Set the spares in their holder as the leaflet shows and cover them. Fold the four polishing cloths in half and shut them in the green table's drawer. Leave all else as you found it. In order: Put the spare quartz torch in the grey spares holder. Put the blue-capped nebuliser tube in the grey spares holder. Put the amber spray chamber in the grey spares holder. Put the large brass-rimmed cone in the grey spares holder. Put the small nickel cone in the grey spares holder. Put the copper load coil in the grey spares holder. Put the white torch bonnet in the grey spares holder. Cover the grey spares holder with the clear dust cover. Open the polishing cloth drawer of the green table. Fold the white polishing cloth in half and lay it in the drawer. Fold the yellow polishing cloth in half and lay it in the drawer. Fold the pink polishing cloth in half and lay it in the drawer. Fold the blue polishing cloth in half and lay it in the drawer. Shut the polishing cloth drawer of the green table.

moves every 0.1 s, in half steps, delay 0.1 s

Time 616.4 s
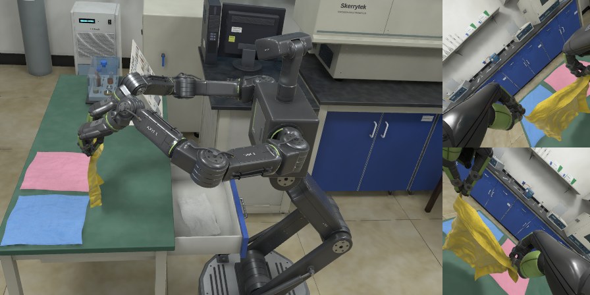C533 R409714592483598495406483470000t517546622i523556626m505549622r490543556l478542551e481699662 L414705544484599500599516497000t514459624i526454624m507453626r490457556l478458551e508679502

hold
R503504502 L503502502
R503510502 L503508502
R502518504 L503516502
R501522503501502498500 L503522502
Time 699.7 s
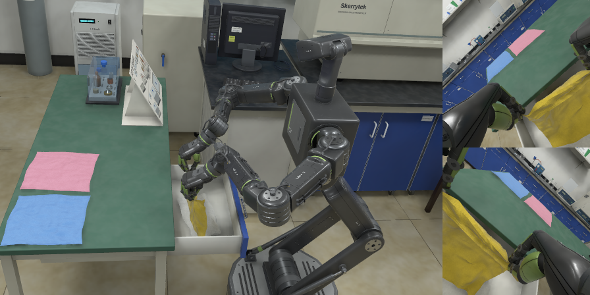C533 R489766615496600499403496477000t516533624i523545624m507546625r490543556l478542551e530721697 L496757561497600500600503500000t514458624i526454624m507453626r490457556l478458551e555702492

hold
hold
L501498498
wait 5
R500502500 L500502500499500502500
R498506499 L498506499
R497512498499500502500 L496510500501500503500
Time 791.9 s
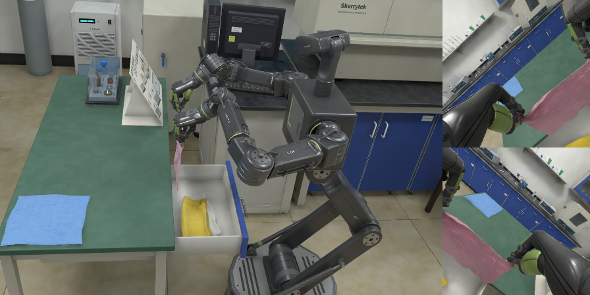C533 R477709638486599497404486477000t514543625i525545624m507550627r490543556l478542551e528699711 L483712585485599500599515500000t515464624i524453625m507455625r490457556l478458551e542686515

R524494463501502494500e480488470 L524494463501500494500
R525494461503502495500 L526494460500500496500
R527494458502500497500 L527494458499498495500
R529496454500500496500 L528496456
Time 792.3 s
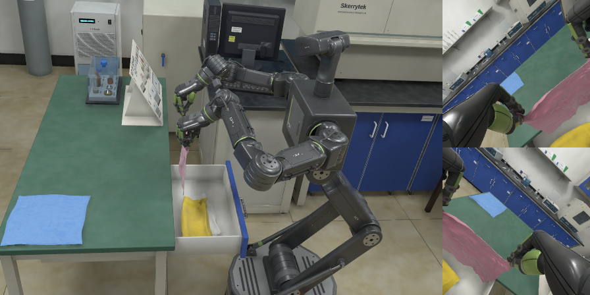C533 R482708631490600498403490477000t514543625i525545624m507550627r490543556l478542551e524697705 L488711577490599500599510499000t515464624i524453625m507455625r490457556l478458551e547685508

R531496455 L530496457499500497500
R530496457 L529498459499500497500
R525496461501500498500e488480470 L525498461
R519498472e492474482 L520498470
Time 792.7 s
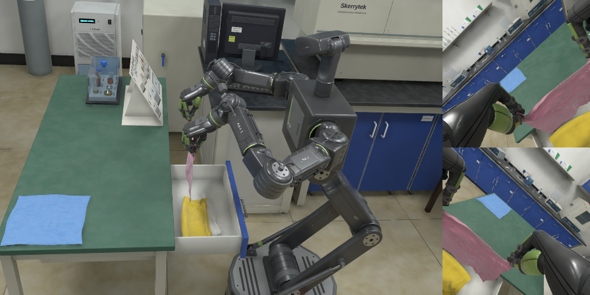C533 R488708621492600498403492478000t514543625i525545624m507550627r490543556l478542551e520696696 L494711567492600500600508500000t515464624i524453625m507455625r490457556l478458551e554685501

R513498482e495482488 L514498480
R510498492e498494496 L508498493
Re499498497
hold
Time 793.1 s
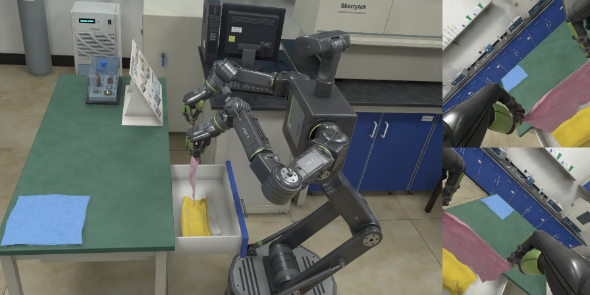C533 R491708616493600499403493478000t514543625i525545624m507550627r490543556l478542551e519692693 L497711562493600500600507500000t515464624i524453625m507455625r490457556l478458551e559686497

R501498503
hold
L502498501
hold
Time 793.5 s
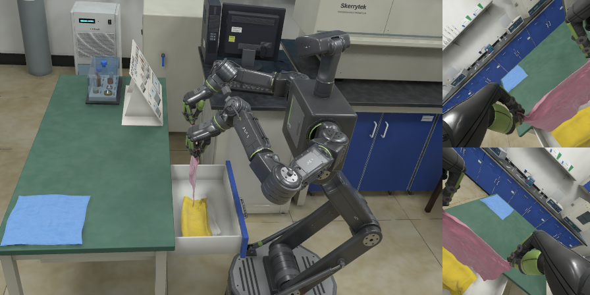C533 R491708616493600499403493478000t514543625i525545624m507550627r490543556l478542551e519692693 L497711563493600500600507500000t515464624i524453625m507455625r490457556l478458551e559686497

hold
hold
hold
R502500504 L501498503
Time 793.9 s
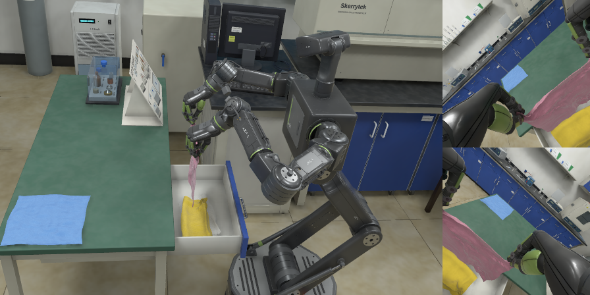C533 R491708616493600499403493478000t514543625i525545624m507550627r490543556l478542551e519692693 L497711563493600500600507500000t515464624i524453625m507455625r490457556l478458551e559686497

hold
hold
L503498502
hold
